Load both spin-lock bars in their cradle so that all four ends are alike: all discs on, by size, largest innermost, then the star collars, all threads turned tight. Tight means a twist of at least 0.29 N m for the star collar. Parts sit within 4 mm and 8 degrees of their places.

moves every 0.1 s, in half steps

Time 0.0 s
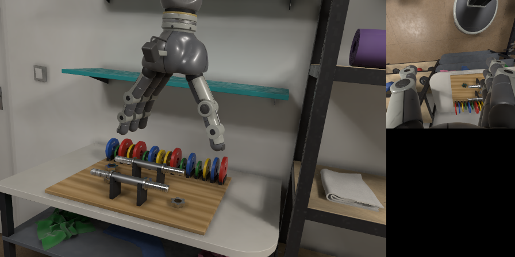C514 R495535381500600500410500544152t500408676i530590678m500590678r470590678e414433335

hold
B500500494
B500500481
B500500463
R502500496 B500500449
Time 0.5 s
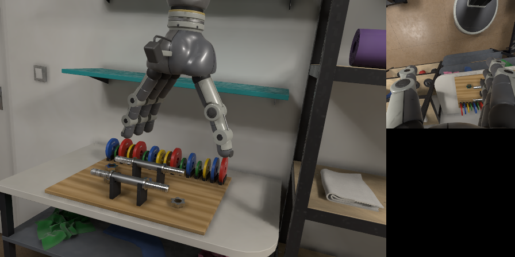C514 R499535372500600500414500551152t500408676i530590678m500590678r470590678e415433333

B500500441
B500500441
B500500447
B500500459
B500500476
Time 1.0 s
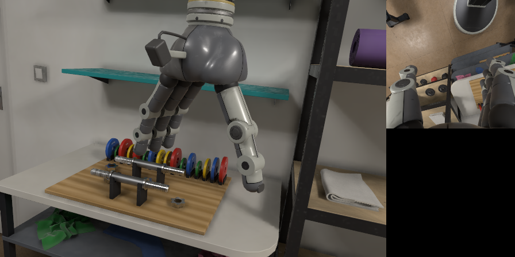C514 R506535348500600500425500566152t500408676i530590678m500590678r470590678e416433326

R499500503 B503500493
R499500506 B511500501
B524500502
B537500500
B548500500
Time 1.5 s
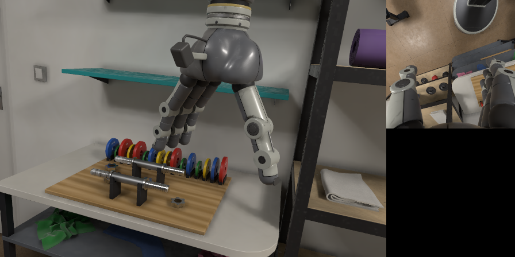C514 R513535354500600500426500567152t500408676i530590678m500590678r470590678e423433333

B555500500
R500500500 B559500500
B559500500
B557500500
B552500499
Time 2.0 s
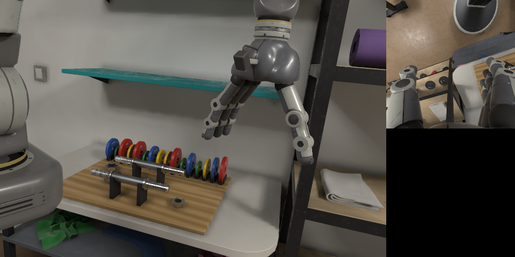C514 R536535381500600500426500567152t500408676i530590678m500590678r470590678e444433356

B544500499
B532500500
B519500500
B507500502
B500500512
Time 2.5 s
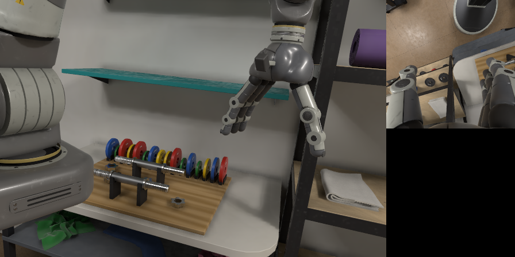C514 R544535390500600500425500566152t500408676i530590678m500590678r470590678e454433368

B499500528
R499500503 B500500545
R500500507 B500500557
B500500563
B500500564
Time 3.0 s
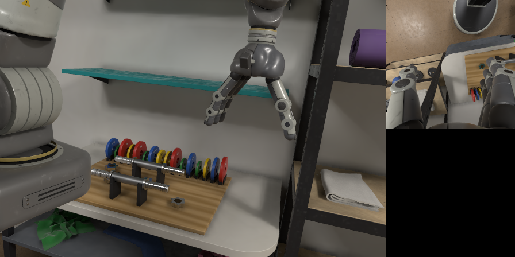C514 R537535415500600500414500550152t500408676i530590678m500590678r470590678e453433374

B500500560
B500500550
B500500537
R501500497 B500500520
hold
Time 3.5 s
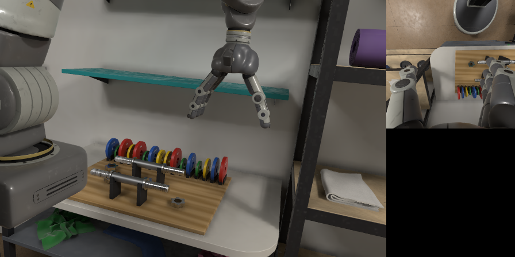C514 R528535431500600500407500538152t500408676i530590678m500590678r470590678e451433380

R502500496
hold
hold
hold
R500500500
Ri500506497r500506497
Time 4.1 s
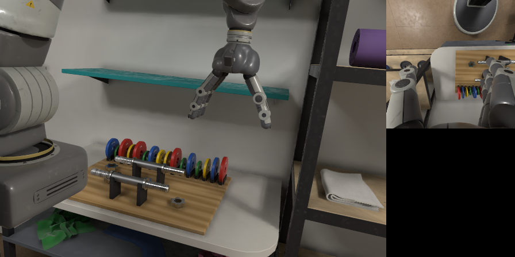C514 R529535431500600500407500538152t500408676i530590678m500590678r470590678e451433380

Ri500517492r500517492
Ri500524487r500524487
Ri500526483r500526483
Ri500519486r500519486
hold
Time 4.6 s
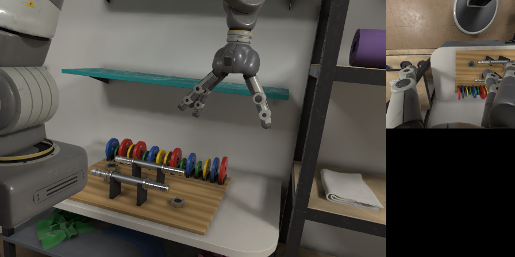C514 R529535431500600500407500538152t500407676i530622659m500590678r470622659e451433380

hold
hold
R481502511500504500500
R459506526500510500500
R438508538500516500500
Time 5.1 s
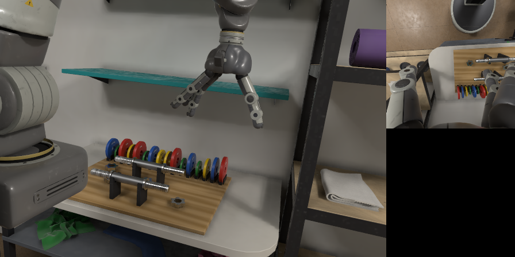C514 R523536434500600500410500543152t500407676i530625657m500590678r470625657e448432381

R424508545500518500500
R421510547500518500500
R421510547500520500500
R422510549500520500500
R422510549501518502500
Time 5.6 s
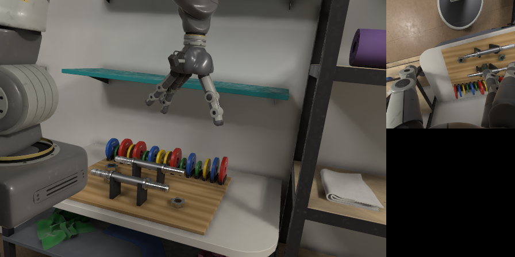C514 R503539447501600500418501558152t500407676i530625657m500590678r470625657e436430385

R421510547501518502500
R421510547501518502500
R424510545501518502500
R432508542500516500500
R448508534501512502500
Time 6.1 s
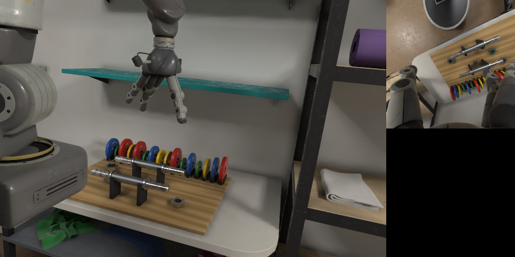C514 R482542459501600499430501572152t500407676i530625657m500590678r470625657e430429387

R464506522501510502500
R482502510
R495500503
hold
hold
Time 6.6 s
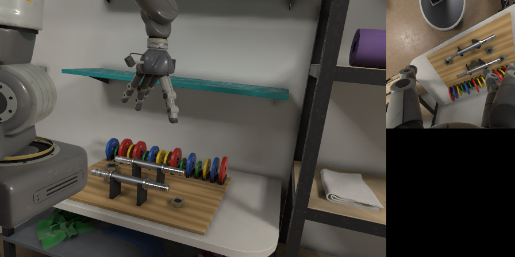C514 R476542463500600500433500575152t500407676i530625657m500590678r470625657e429429388

hold
hold
hold
Re493508500
R500498500e489514498
Re487516499
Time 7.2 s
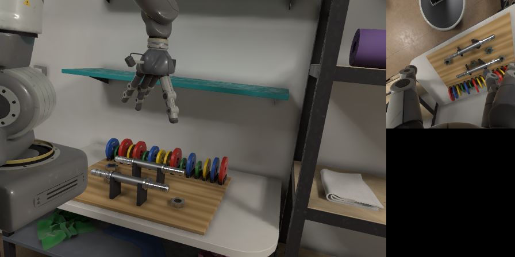C514 R476542463500600500433500574152t500407676i530625657m500590678r470625657e428431388

Re487518499
Re486520500
Re483524500
Re483526500
Re483528500
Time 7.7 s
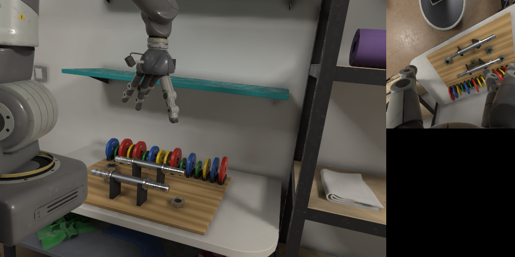C514 R477542463500600500433500574152t500407676i530625657m500590678r470625657e423437387

Re484532499
Re483534500
Re483536500
Re484538499
Re484540499
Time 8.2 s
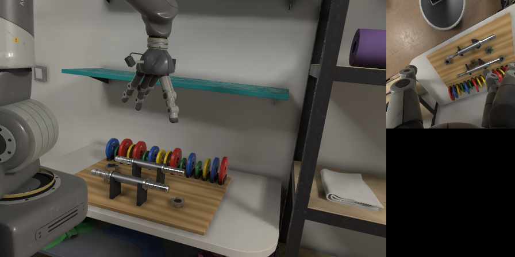C514 R477542463500600500433500574152t500407676i530625657m500590678r470625657e418446387

Re487540499
Re490540500
Re492540498
Re493540500
Re494540499
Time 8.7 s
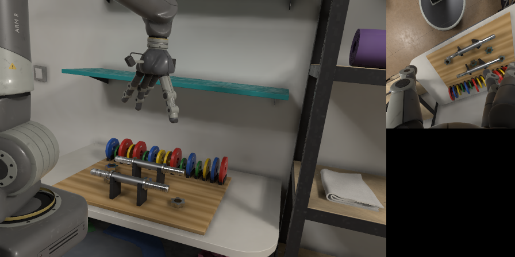C514 R477542463500600500433500574152t500407676i530625657m500590678r470625657e414458387

Re497540499
Re497540499
Re497540499
Re500540500
Re500540500
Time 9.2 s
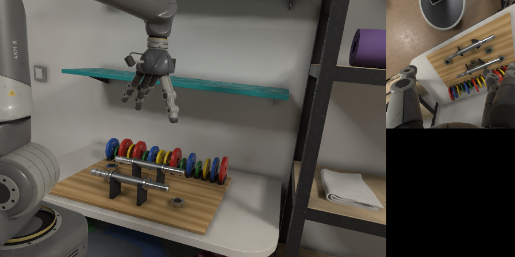C514 R476542463500600500433500574152t500407676i530625657m500590678r470625657e413469387

Re503540501
Re504540499
Re506540501
Re506540501
Re507540500
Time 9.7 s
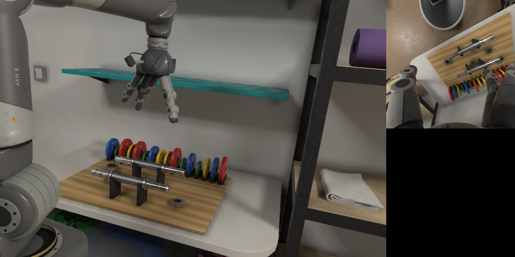C514 R476542463500600500433500574152t500407676i530625657m500590678r470625657e413480387

Re510540500
Re510540500
Re513540501
Re513534501
Re510528500
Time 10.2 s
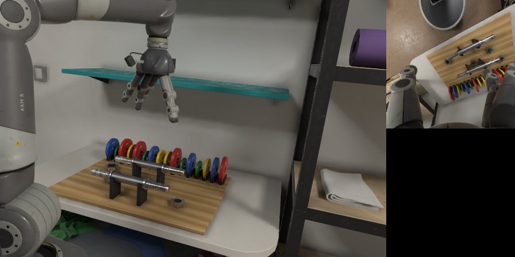C514 R476542463500600500433500574152t500407676i530625657m500590678r470625657e416491387

Re510524500
Re510520500
R500502500e507518500
Re506516501
R500502500
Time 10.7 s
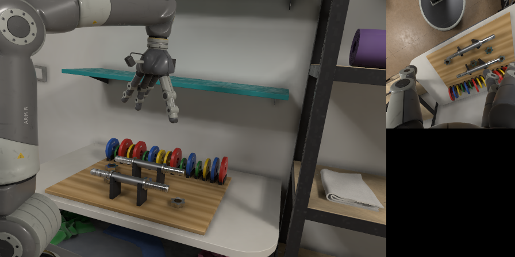C514 R476542463500600500433500574152t500407676i530625657m500590678r470625657e417497387

Re504508499
hold
hold
hold
hold
R501526512
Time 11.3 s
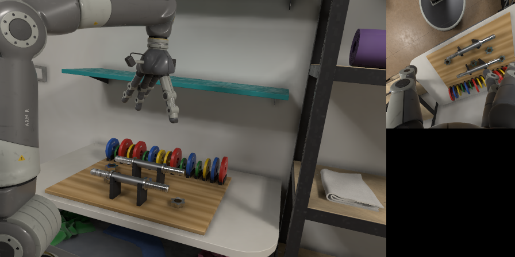C514 R477542463500600500433500574152t500407676i530625657m500590678r470625657e418498387

R503554525501498502500
R506576537502496503500
R507586542505494504500
R505590543506492505500
R505592543508490504500
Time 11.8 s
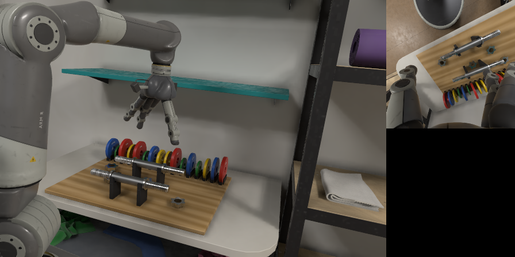C514 R478563472496600501430496572152t500407676i530625657m500590678r470625657e428498388

R506592544509490506500
R506592544510490508500
R508592543511488509500e570514510
R507592542511486509500e577520510
R507590542512484511500
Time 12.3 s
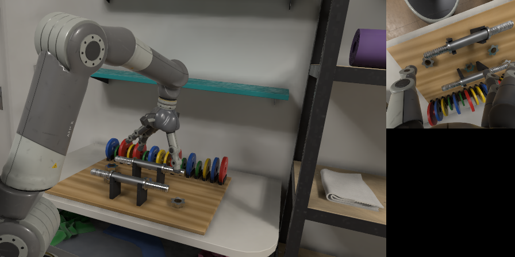C514 R479589484488599507424486563152t500407676i530625657m500590678r470625657e448502391

R507586539514482513500
R507572524511486509500
R506554508508494504500
R503528501506498501500
hold
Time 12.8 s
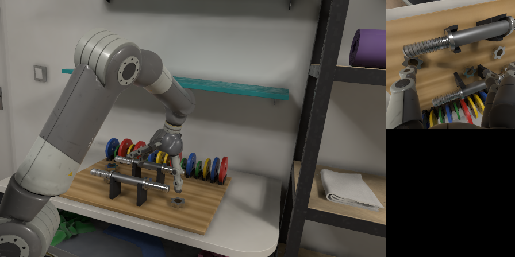C514 R480606490479597513419476553152t500407676i530625657m500590678r470625657e462507394

hold
hold
R503522498
R505544494
R504546495
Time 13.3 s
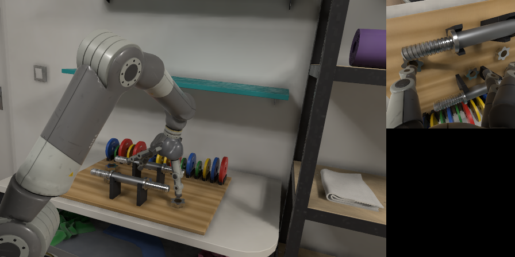C514 R481611490479597513419475553152t500407676i530625657m500590678r470625657e463508394

R502534496
R501516497
R505504497
R522496490505506504500
R541490479508514509500
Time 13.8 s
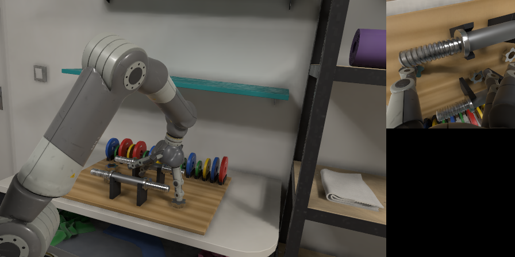C514 R483615488479597515420474555152t500408676i530625657m500590678r470625657e465508393

R554488470511518512500
R561488468512520514500
R563488469513520515500t500498499
R561488468512518514500
R551490472508516512500
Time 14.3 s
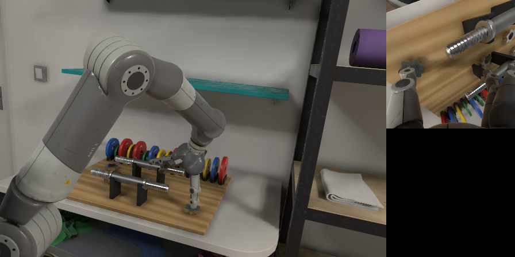C514 R498612481471591529434459563152t500408676i530625657m500590678r470625657e469510383

R539492478507512510500
R522496490
R507500495500502500500t500498499
hold
R498500501
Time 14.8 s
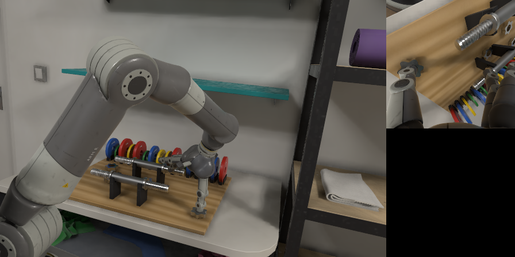C514 R505610477469588535441453566152t500407676i530625657m500590678r470625657e471511381

hold
hold
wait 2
R498500501
hold
Rt500500501
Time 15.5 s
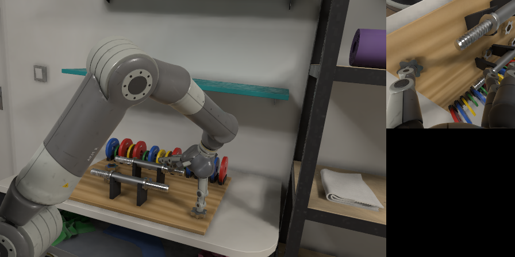C514 R504610477469588535441453566152t500406675i530625657m500590678r470625657e471511381

Rt500501501
R502488499
R503466498
R487456509506498501500
R460464530508496502500
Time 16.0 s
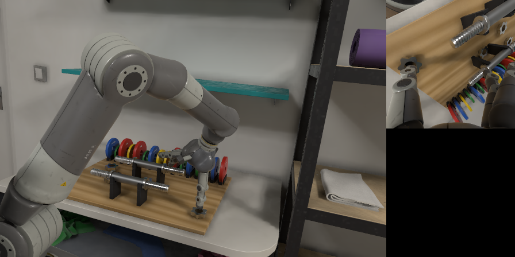C514 R504605478469588535441453566152t500407676i530625657m500590678r470625657e468509380

R441476548511496502500e484492501
R427482560514496503500
R423486561514494503500
R421486564514494503500
R421486564514496503500
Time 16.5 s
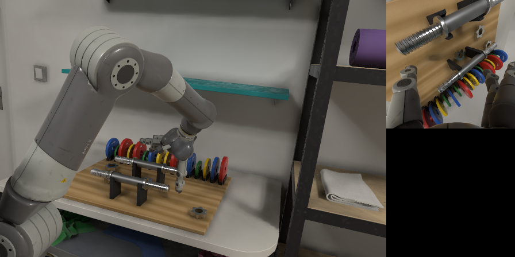C514 R484599494465583544439444556152t500407676i530625657m500590678r470625657e464507383

R421486562514496503500
R423486561514496503500
R422484563514496503500
R427484560514494503500
R434488555514494503500
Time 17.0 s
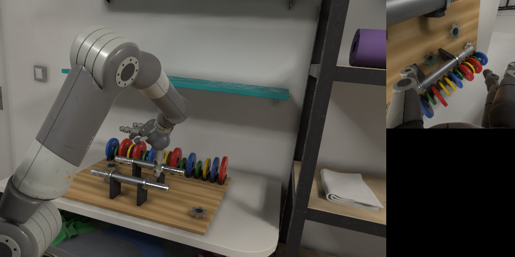C514 R462595512461576552438437546152t500407676i530625657m500590678r470625657e463507387

R450500544514496503500
R470518530
R487522516
R497512507
hold
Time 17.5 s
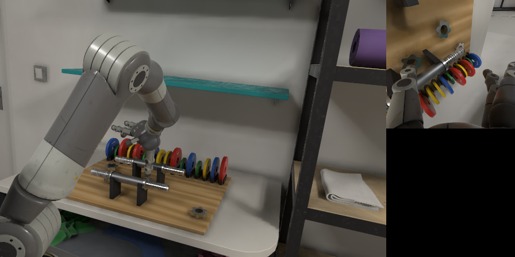C514 R454597519459572555438433541152t500407676i530625657m500590678r470625657e466509391

hold
hold
hold
R496522508
R491542516
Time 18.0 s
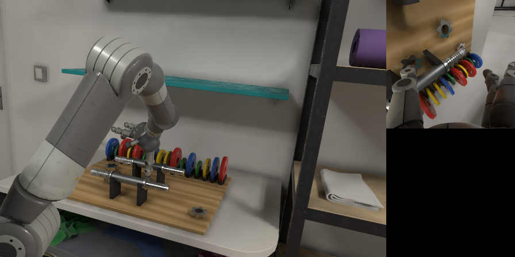C514 R454601520459572555438433541152t500407676i530625657m500590678r470625657e468510392

R492544517
R495532511
R496516505
R501506497
R507504475489504498500t500500499
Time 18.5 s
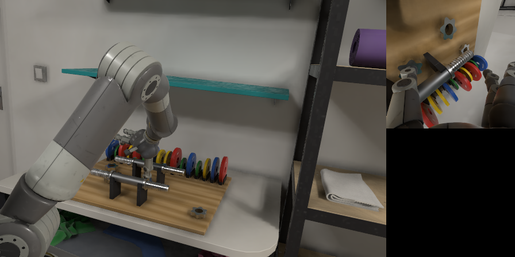C514 R453606522459572555438433541152t500408676i530625657m500590678r470625657e472513396

R519506453478508496500
R534506447481508496500
R556506454486506497500t500497499
R573504465492502498500
R578502473t500497499
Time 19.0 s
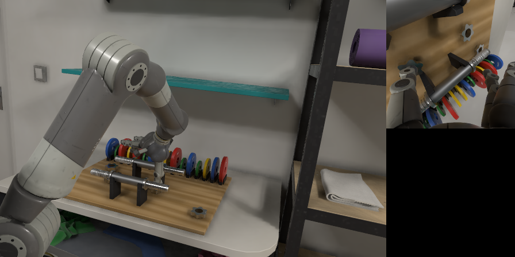C514 R467608509464581547439442553152t500408676i530625657m500590678r470625657e466509392

R581500473
R581500473
R580500474t500498499
R579500477
R582502485
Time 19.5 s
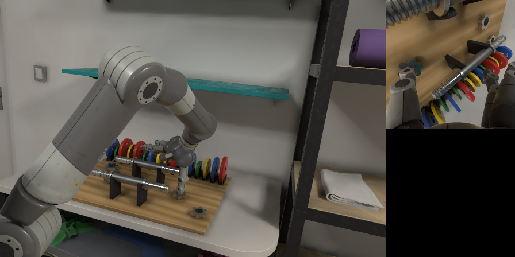C514 R489608502464581547439442553152t500407676i530625657m500590678r470625657e474513388

R585502493
R585500500
R580500503
R569502506
R554502504
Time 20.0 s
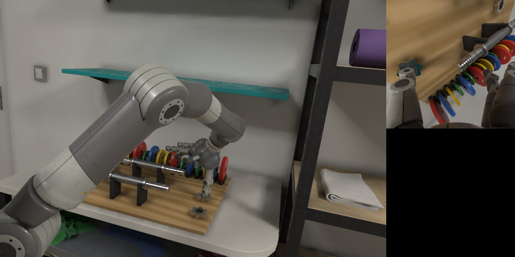C514 R511608503463581546439442554152t500407676i530625657m500590678r470625657e485521391

R530500501
hold
hold
hold
R503478498t500501500
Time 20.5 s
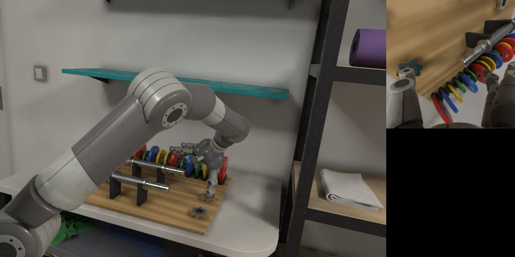C514 R513608503464581546439442554152t500406675i530625657m500590678r470625657e487523391

R501460497498502501500
R473462504498504501500
R441476514497504499500
R420486521497506499500
R411492525496508501500
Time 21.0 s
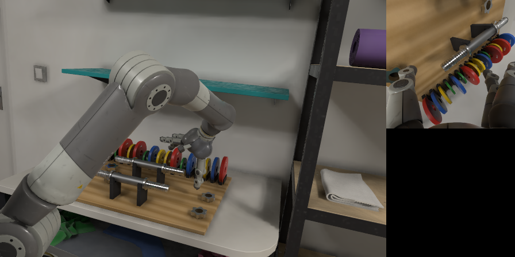C514 R503600505465582546441443557152t500408675i530625657m500590678r470625657e479516391

R406494526497506502500
R404494527498506501500
R406494526498506501500
R405494524498506501500
R406494526497506499500
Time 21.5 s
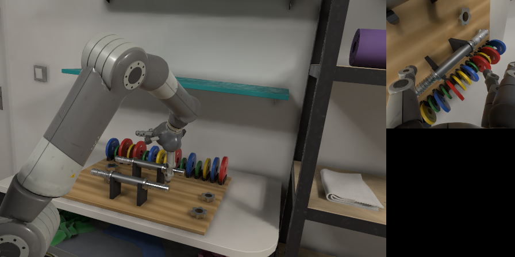C514 R474599513468583546446444563152t500408675i530625657m500590678r470625657e465508394

R406492526497504499500
R406494526498504501500
R408494525498506501500
R406492526498506501500
R404494527498506501500
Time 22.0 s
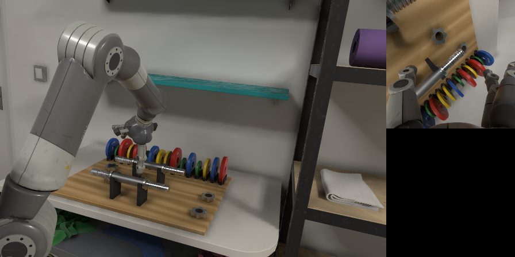C514 R447597521470584546450445567152t500408675i530625657m500590678r470625657e452504398

R406494526498506501500
R409494524497506502500
R418496522497506502500
R432500520498506501500
R456512513
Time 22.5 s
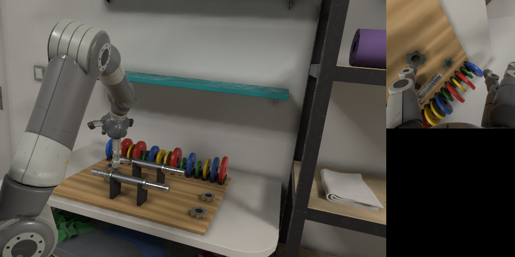C514 R425597527472585545455447572152t500408675i530625657m500590678r470625657e444503403

R477522509
R495518506500500500500
hold
hold
R501500497
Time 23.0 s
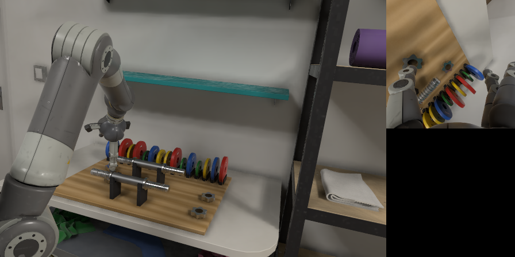C514 R423600528472585545455447572152t500408675i530625657m500590678r470625657e445504405

R500504500
R498522504
R497542509
R496544508
R496532505
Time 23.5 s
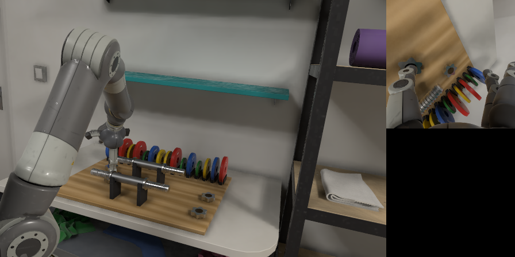C514 R422608529472585545455447572152t500408675i530625657m500590678r470625657e448506409

R498516501
R497504499
R477500491
R453500484t500500501
R434500478
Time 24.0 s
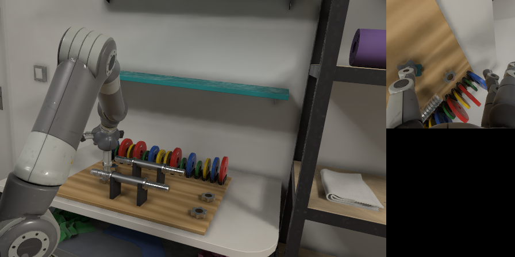C514 R415609527472585545455447572152t500406675i530625657m500590678r470625657e446505409

R425498476
R425498476
R425500476
R424500474t500501500
R427500475
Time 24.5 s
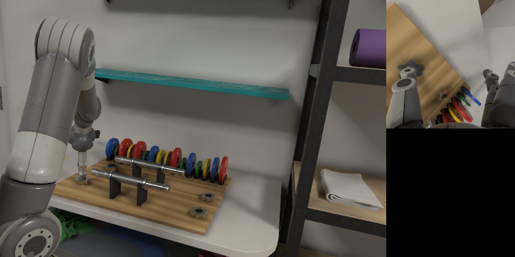C514 R394609520472585545455447572152t500407676i530625657m500590678r470625657e436502406

R439500481t500501500
R457500486
R477500491
hold
R500500500
hold
